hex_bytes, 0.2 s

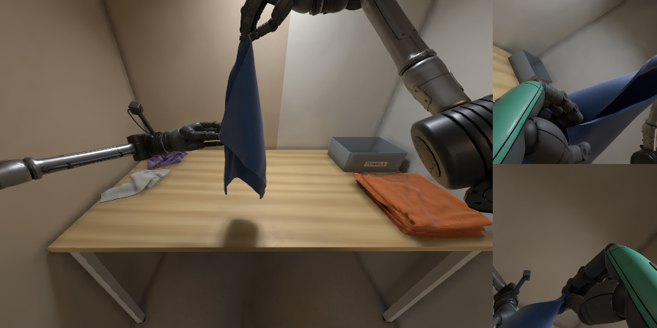R 2 -51 431, -64 76 7, -76 -65 8, 0, tips 16 43 123, 22 51 126, 5 47 125, -13 47 122, -28 49 109. L -78 149 409, 85 -16 -50, -51 1 -86, 26, tips 15 -26 125, 21 -68 126, 4 -68 126, -13 -68 121, -28 -70 109. Base. Head 0 24. Camera 523, 0 52 86, 100 0 0

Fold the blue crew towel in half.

800800800800800800FFF8008008008008008008008008008008008008008008007FA802810800800800B9B800800800800800800800800800800800800800800800800800800800800
